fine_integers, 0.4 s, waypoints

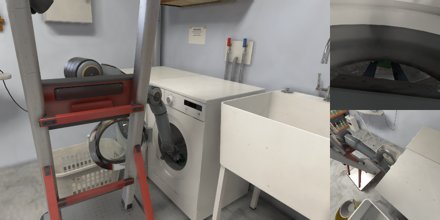R 332 -695 259, 37 -59 -71, 89 3 45, 46. Camera -903 177 1167, 81 -49 -32, -50 -86 3
33173,-69519,25928,17816,15651,-1532,4644

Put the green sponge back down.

28192,-69723,25211,17607,17558,-4271,4434
